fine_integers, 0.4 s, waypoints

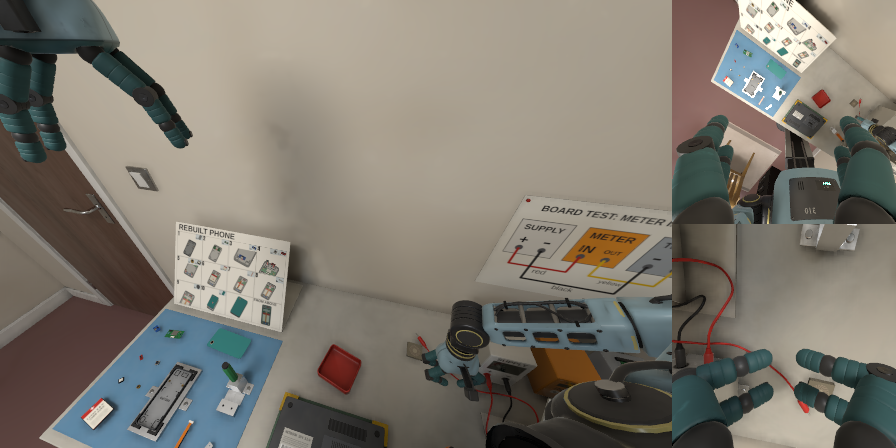R 238 -369 894, -12 -4 -99, 44 90 -9, 19, tips 19 -17 109, 19 18 109, -19 17 109, -19 -18 109. L 472 120 1464, 0 0 -100, 0 -100 0, 112, tips 19 66 131, 19 -66 131, -19 -66 131, -19 66 131. Base. Camera 135 -31 1543, 75 -27 -61, -34 -94 0
23821,-36856,89391,-6865,-29486,1028,1932,1857,-1744,10898,1857,1808,10897,-1857,1723,10913,-1857,-1807,10879,47220,12045,146378,-31400,-11,4,11170,1857,6609,13105,1857,-6609,13103,-1857,-6608,13104,-1857,6613,13102,0,0,0

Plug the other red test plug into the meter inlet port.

34469,-39776,82894,571,-29466,20,1937,1857,-1731,10890,1857,1817,10924,-1857,1800,10897,-1857,-1828,10925,47224,12050,146378,-31408,-10,20,11170,1857,6609,13105,1857,-6609,13103,-1857,-6608,13104,-1857,6613,13102,-9,5,-1
